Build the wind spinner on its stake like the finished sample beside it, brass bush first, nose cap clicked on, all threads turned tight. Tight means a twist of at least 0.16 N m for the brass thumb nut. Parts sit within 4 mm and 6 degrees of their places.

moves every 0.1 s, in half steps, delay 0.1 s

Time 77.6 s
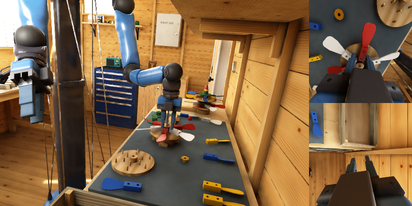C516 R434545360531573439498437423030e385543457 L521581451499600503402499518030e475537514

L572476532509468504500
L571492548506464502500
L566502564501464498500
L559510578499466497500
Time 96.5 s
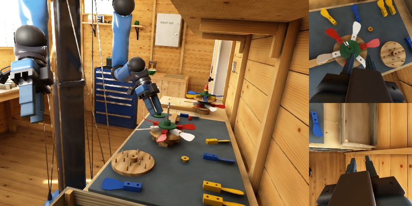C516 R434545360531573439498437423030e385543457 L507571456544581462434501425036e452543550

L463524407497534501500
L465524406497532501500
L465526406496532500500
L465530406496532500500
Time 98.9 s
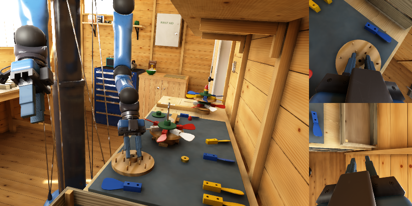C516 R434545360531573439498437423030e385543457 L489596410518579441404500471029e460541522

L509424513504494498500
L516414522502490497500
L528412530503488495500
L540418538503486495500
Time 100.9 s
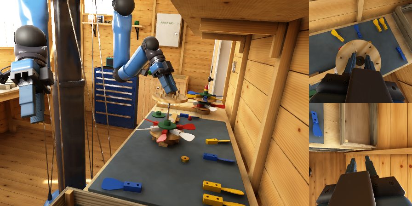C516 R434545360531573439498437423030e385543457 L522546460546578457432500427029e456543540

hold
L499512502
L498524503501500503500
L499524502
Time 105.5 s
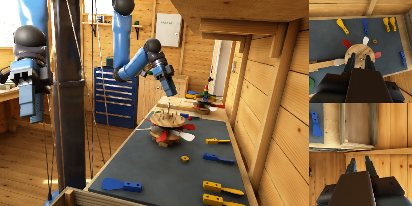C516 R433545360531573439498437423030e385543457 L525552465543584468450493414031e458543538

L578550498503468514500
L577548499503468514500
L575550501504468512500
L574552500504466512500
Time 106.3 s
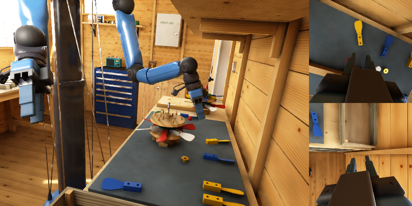C516 R434545360531573439498437423030e385543457 L559575464533594495499495400031e481537518

L562552500502472511500
L550550499503476509500
L532542502503484507500
L515532503501492503500
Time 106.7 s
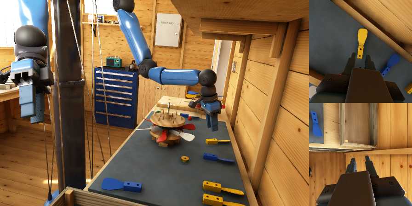C516 R434545360531573439498437423030e385543457 L573587464525597505521499402031e496528510

L503518499
hold
hold
hold
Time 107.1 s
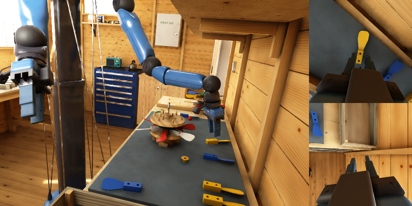C516 R434545360531573439498437423030e385543457 L575591464523597506525500403031e498526508

L500514500
L498528499
L498536499
L497538501500500500469
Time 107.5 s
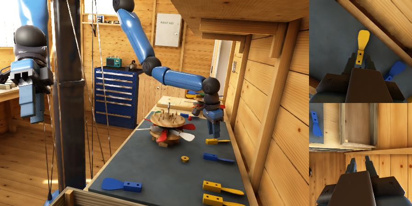C516 R434545360531573439498437423030e385543457 L575594464523597506525500403031e499526508

L499532502
L499522502
L500510500
hold
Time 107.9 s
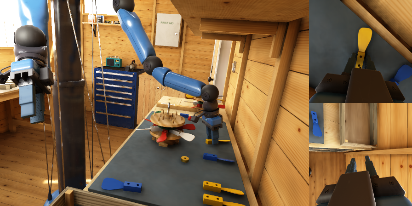C516 R434545359531573439498437423030e385543457 L575602464523597506525500403031e500524507

hold
hold
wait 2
L500482500
L497464501
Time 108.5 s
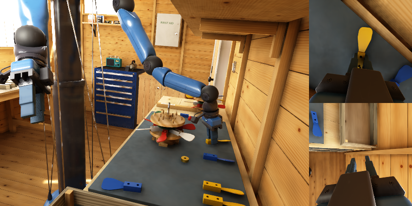C516 R434545360531573439498437423030e385543457 L575602464523597506525500403019e500524507

L493448500
L484436499500504500500
L466428494500512500500
L447430494502520501500
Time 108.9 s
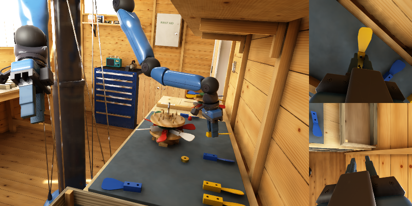C516 R434545359530573439498437423030e385543457 L573591463524597505524499403019e497527509

L436432492502522501500
L430436490500524500500
L426440490500526500500
L423446491502526501500
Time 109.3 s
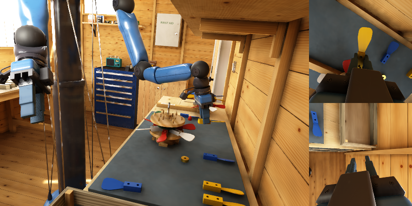C516 R434545359530573439498437423030e385543457 L560576462525597501508500400019e487533513

L423450491501526503500
L420456491501526503500
L424472492502524501500
L433492493500520500500
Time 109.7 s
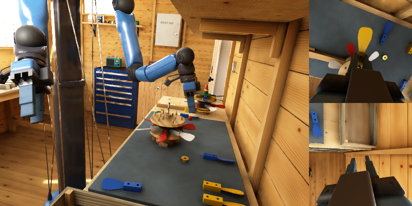C516 R434545360530573439498437423030e385543457 L543564460524597497488500401019e479537516

L458510495500514500500
L482520498
L496518500
L500508500499500502500
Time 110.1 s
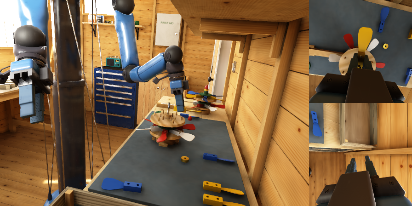C516 R433545360531573439498437423030e385543457 L533565459524597495477500403019e473539519

hold
L500498500
L500500500
L500512500500502500500
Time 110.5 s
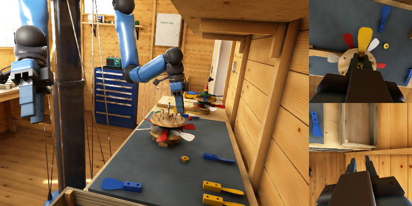C516 R434545360530573439498437423030e385543457 L533566459523597494477500403019e473539520

L500524500502502501500
L502528501
L500526500
L499520502
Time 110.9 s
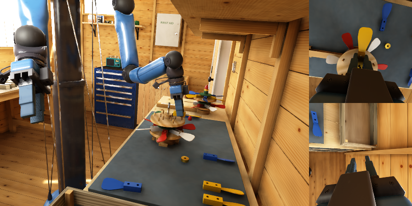C516 R434545360531573439498437423030e385543457 L533571458522597495476500403019e473539520

L499516502500500500511
L500508500
hold
L500500500
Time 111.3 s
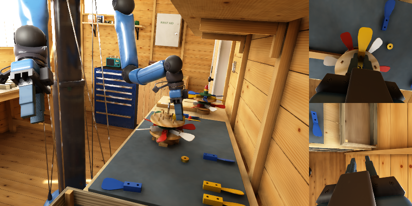C516 R434545360531573439498437423030e385543457 L533574459522597495476500403019e472539521

hold
hold
hold
hold
R512508503504500500500 L500480500
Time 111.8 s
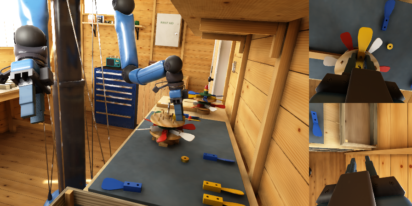C516 R434545360531573439498437423030e385543457 L533574459522597495476500403030e472539521

R528520508511502502500 L502462501498500499500
R545532512514504504500 L513446513495496497500
R557540515518504505500 L525438531491492492500
R567548522523504505500 L540442549484488485500
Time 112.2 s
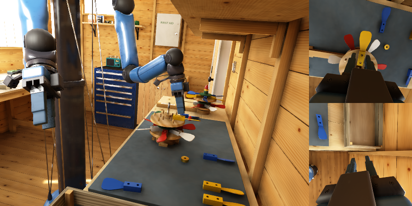C516 R441551361528579445498443418030e387543454 L535565461524597493478498402030e473539521

R575552524525504506500 L549454565480484480500
R576552525526504507500 L554460571479482477500
R575552524527506506500 L556464572479482477500
R575552524527506506500 L556466572477482476500
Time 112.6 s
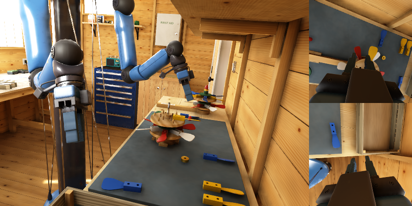C516 R457563367522589460497460408030e395541447 L546555475540590482489485402030e470541529

R576552525527504506500 L554466571477482476500
R576552525526504505500 L550470566481484478500
R575552524526506505500 L543474559483486482500
R575552524526506507500 L531480544487490487500
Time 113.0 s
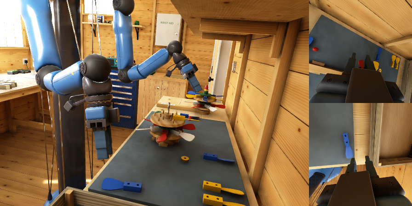C516 R474575372516596479495479402030e406537439 L558548490557578475498471404030e464543536

R571552522525504506500 L522484529492492490500
R562550521521504504500 L512492515496496495500
R549546517518504502500
R528540511511502502500
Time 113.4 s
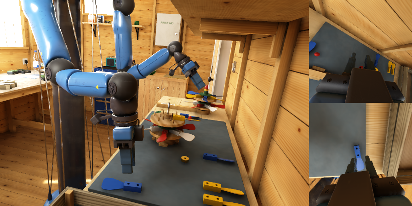C516 R489586377511599495491496400030e420529431 L562545495562573473500465406030e462543538

R511530505504500500500
R503516502
hold
hold
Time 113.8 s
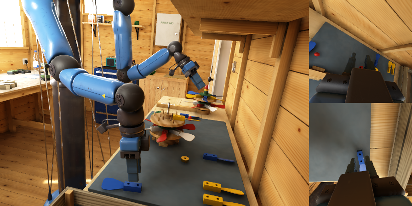C516 R492592378510599499491500400030e424525428 L562545495562573473500465406030e462543538

hold
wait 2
R498500499
hold
hold
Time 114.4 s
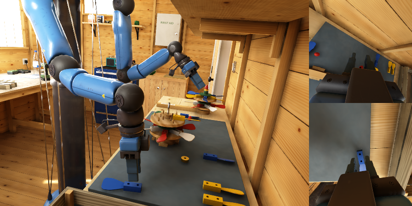C516 R492592378510599499491500400030e424525429 L562545495562573473500465406030e462543538

hold
R497512501
R494528501
R494538501
R497538501502500501470
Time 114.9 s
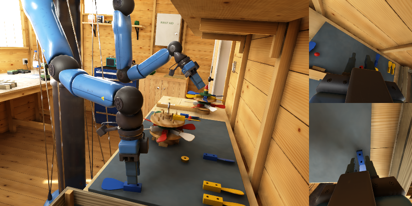C516 R491595378510599499491500400030e424526429 L562545495562573473500465406030e462543538

R500530500
R500520500
R500510500
hold
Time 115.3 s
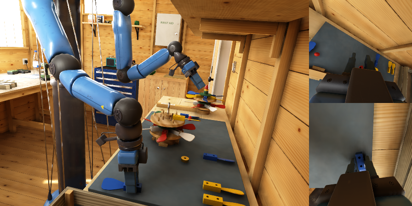C516 R491602378510600500491500400023e425524427 L562545495562573473500466406030e462543538

hold
hold
R500484500
R501464503
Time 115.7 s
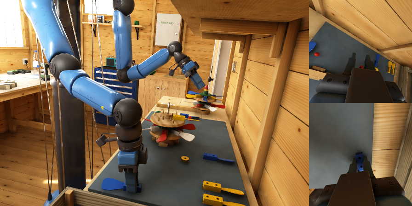C516 R491602378510600499491500400019e425524427 L562545495562573473500465406030e462543538

R505446518500502500500
R509438537
R516444560502504501500
R522454581501504503500
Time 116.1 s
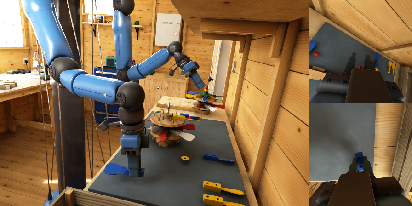C516 R493590383510599499490500401019e423527431 L562545495562573473500466406030e462543538

R524460589501504503500
R524462592502504501500
R522462591502504501500
R520464591502504501500
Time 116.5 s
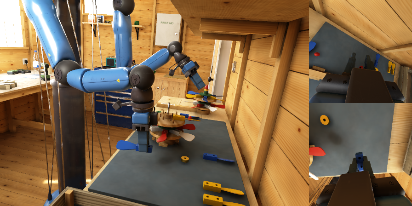C516 R498581403509600499486500401019e422530440 L562545495562573473500465406030e462543538

R519464593502504501500
R519464593502504501500
R517464592500504500500
R516466594500504500500
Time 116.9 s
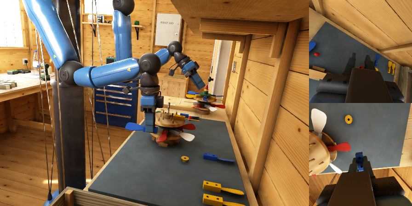C516 R502573423508600499483500401019e423532448 L562545495562573473500466406030e462543538

R516468594501504498500
R516468594501504498500
R515472595501504498500
R515478595501504498500
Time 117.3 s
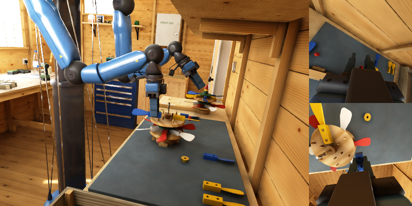C516 R505566444509600498480500402019e425532455 L562545495562573473500466406030e462543538

R514486590501504498500
R511496576
R506510549500502500500
R504520524
